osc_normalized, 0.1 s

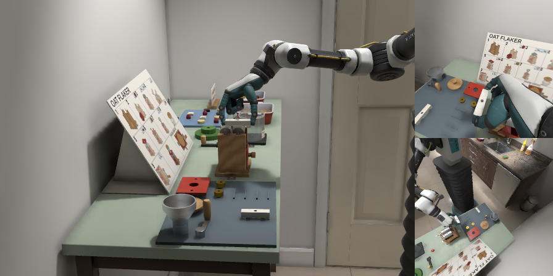R 490 -396 186, 12 49 -86, 97 -24 0, 42, tips 15 7 124, 14 84 125, 6 45 63, -10 43 56, -22 42 51. Base. Camera 728 986 609, -10 -94 -32, -99 12 -4

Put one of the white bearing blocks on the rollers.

[0.010, -0.108, 0.006, -0.004, -0.002, -0.006, 0.44, 0.000, 0.000, 0.000, 0.000, 0.000, 0.000, 0.000, 0.000, 0.000, 0.000, 0.000, 0.000, 0.000, 0.000, 0.000, 0.000, 0.000, 0.000]
